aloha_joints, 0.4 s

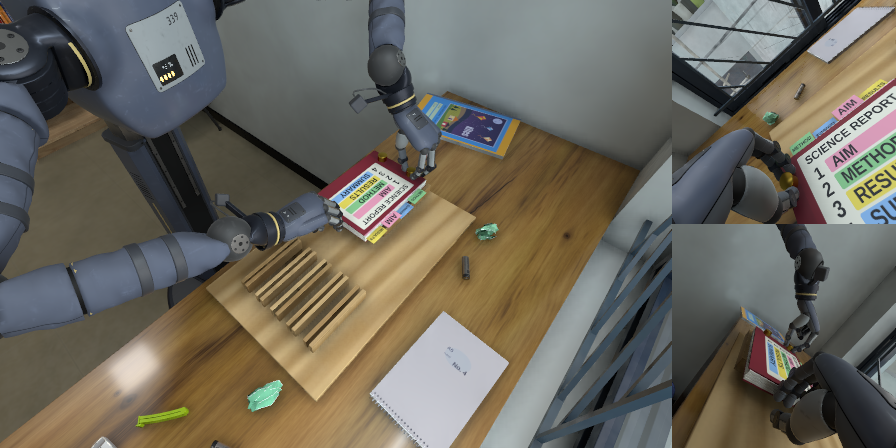R joints 64 52 -99 115 -145 5 -153, 444 -28 46, 20 46 -87, 34 80 50, 8, tips 15 35 124, 21 58 125, 4 58 125, -12 59 122, -28 61 109. L joints 102 46 -124 111 49 -44 72, 548 175 71, 0 1 -100, -96 26 1, 13, tips 16 -32 124, 24 -60 125, 6 -61 125, -10 -43 56, -22 -42 51. Torso joints 708. Camera 714 -414 630, -33 53 -78, 87 50 -3
[1.782, 0.807, -2.170, 1.941, 0.857, -0.771, 1.253, 0.14, 0.016, -0.032, 0.124, 0.024, -0.060, 0.125, 0.006, -0.061, 0.125, -0.010, -0.043, 0.056, -0.022, -0.042, 0.051, 1.120, 0.909, -1.727, 2.015, -2.525, 0.087, -2.667, 0.09, 0.015, 0.035, 0.124, 0.021, 0.058, 0.125, 0.004, 0.058, 0.125, -0.012, 0.059, 0.122, -0.028, 0.061, 0.109, 0.708]

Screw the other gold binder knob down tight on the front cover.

[1.958, 0.745, -2.443, 1.821, 1.424, -0.307, 0.434, 0.00, 0.016, -0.044, 0.120, 0.022, -0.054, 0.123, 0.006, -0.054, 0.122, -0.011, -0.042, 0.056, -0.022, -0.042, 0.051, 1.115, 0.908, -1.724, 2.014, -2.528, 0.087, -2.668, 0.08, 0.015, 0.035, 0.124, 0.021, 0.058, 0.125, 0.004, 0.059, 0.125, -0.012, 0.059, 0.122, -0.028, 0.061, 0.110, 0.709]
